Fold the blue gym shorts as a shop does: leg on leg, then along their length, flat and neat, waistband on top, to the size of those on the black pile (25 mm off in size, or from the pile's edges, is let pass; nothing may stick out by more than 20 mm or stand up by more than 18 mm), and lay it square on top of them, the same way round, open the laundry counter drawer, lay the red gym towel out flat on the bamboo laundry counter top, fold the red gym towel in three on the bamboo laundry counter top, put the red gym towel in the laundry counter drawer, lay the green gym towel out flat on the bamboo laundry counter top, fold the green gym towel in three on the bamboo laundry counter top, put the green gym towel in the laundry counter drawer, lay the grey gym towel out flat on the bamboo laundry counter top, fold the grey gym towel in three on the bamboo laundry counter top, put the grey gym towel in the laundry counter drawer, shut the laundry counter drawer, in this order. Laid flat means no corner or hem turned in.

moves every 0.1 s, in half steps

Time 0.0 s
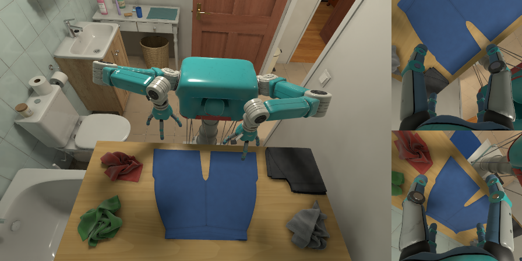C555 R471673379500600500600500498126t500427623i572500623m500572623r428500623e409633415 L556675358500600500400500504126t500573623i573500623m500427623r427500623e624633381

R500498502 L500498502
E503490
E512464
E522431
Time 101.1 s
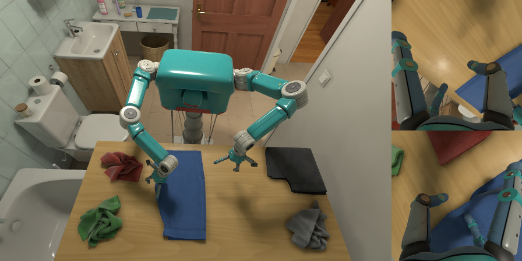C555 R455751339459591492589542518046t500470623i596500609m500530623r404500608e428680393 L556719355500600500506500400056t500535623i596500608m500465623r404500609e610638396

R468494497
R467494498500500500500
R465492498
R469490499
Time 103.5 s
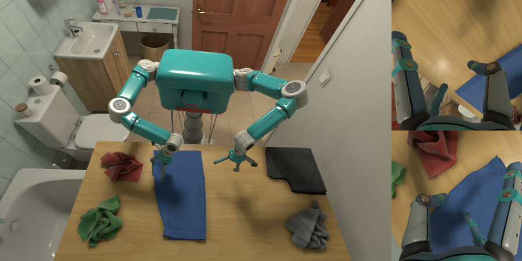C555 R462736360459591492589542518045t500470623i596500609m500529623r404500608e419669394 L556719355500600500506500400056t500535623i596500608m500465623r404500609e610637396

R514496513
hold
hold
hold
R500500510500502498500
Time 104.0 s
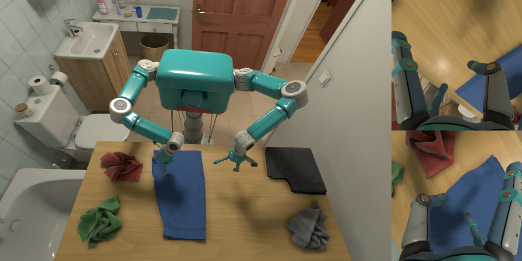C555 R463736361459591492589542518045t500470623i596500609m500529623r404500608e420669394 L556719355500600500506500400056t500535623i596500608m500465623r404500609e610637396

R499502523499504496500
R498504527501504496500e486498503
R498506527501506496500
R501506529501506496500
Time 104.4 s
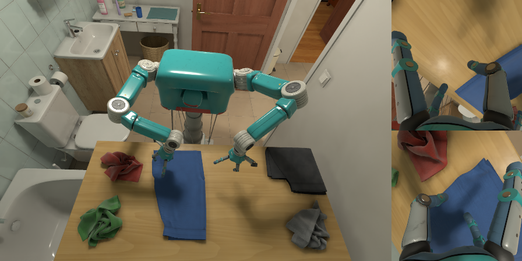C555 R463738366461592493591539515045t500470623i596500609m500529623r404500608e417669394 L556719355500600500506500400056t500535623i596500608m500465623r404500609e610638396

R499508529501506496500
R497510530501506496500
R495510530501506494500
R495510530501506494500
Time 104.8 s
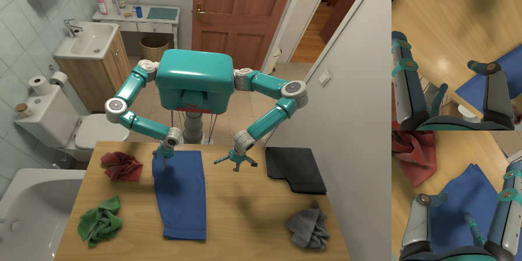C555 R462740372465593495593536511045t500470623i596500609m500529623r404500608e414671395 L556719355500600500506500400056t500535623i596500608m500465623r404500609e610638396

R495512528501506496500
R496514528501506496500
R495516528501506494500
R493520529
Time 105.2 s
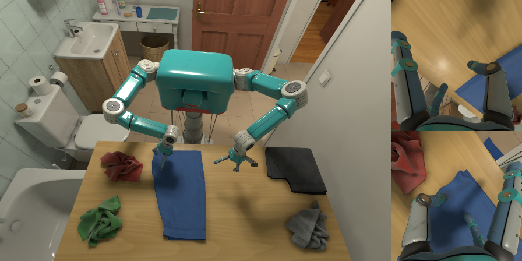C555 R461744378468595498595532507045t500470623i596500609m500529623r404500608e410673397 L556719355500600500506500400056t500535623i596500608m500465623r404500609e610638396

R490522527500504498500
R488526526
R483528525
R480520519
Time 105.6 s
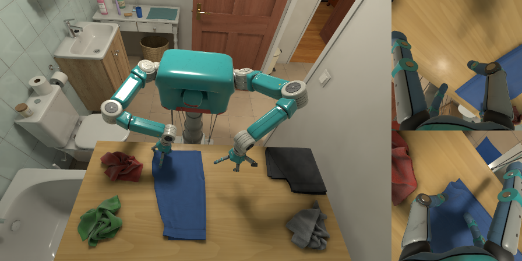C555 R458750384469595498595531505045t500470623i596500609m500529623r404500608e406677398 L556719355500600500506500400056t500535623i596500608m500465623r404500609e610638396

R475512514
R467506510
R461502508
R458500506
